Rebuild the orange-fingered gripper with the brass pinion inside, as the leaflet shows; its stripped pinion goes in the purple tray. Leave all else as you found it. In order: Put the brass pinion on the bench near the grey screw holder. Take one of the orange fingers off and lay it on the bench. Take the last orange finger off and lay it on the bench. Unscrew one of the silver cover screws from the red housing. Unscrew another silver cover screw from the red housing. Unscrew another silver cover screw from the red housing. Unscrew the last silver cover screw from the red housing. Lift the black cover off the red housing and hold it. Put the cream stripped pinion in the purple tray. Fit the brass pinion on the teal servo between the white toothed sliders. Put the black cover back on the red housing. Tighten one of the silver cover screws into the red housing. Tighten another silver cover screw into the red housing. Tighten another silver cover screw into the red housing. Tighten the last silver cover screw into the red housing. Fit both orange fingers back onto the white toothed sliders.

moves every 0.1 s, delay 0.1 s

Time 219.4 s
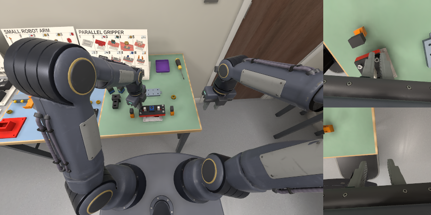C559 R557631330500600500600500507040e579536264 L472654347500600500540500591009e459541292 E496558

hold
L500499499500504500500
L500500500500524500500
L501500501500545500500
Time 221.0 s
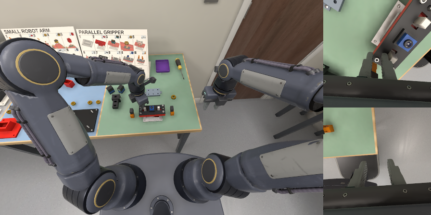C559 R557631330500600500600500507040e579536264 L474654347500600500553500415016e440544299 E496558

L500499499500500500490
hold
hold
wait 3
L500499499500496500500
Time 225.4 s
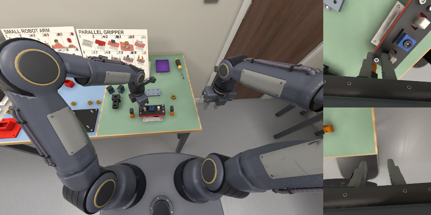C559 R557630330500600500600500507040e579536264 L474654347500600500554500416016e440544299 E496558

hold
hold
L500499499500496500500
L499499500500476500500
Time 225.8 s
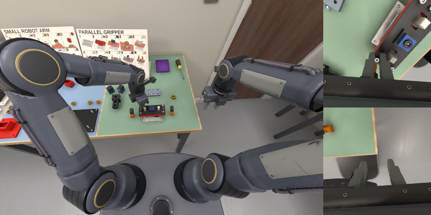C559 R557630330500600500600500507040e579536264 L474654347500600500554500416009e440544299 E496558

L498499500500454500500
L497499500500444500500
L497499500500442500500
L497499499500441500500
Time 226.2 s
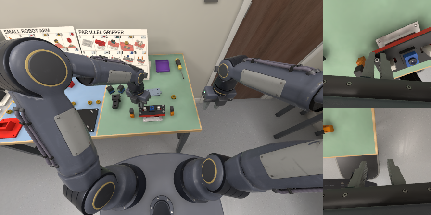C558 R557627334500600500600500508040e579532267 L473650351500600500594500467009e444539300 E496558

L497499499500441500500
L497499498500441500500
L497499497500442500500e522496494
L498499497500443500500
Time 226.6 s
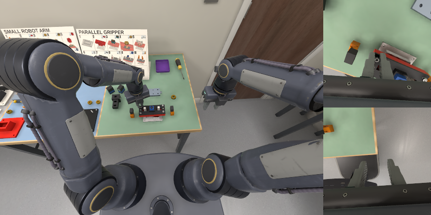C559 R557630330500600500600500507040e579536264 L472654348500600500586500551009e451541295 E496558

L498499497500447500500
L499499497500465500500
hold
hold
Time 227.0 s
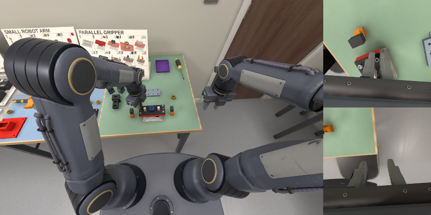C559 R557631330500600500600500507040e579536265 L471654347500600500540500592009e459541292 E496558

hold
L500499499500500500507
hold
hold
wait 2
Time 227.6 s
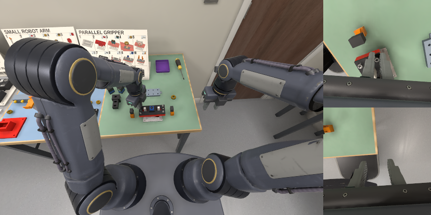C559 R557631330500600500600500507040e579536264 L472654347500600500540500592013e459541292 E496558

hold
L500500500500513500500
L500500501500536500500
L501500501500553500500
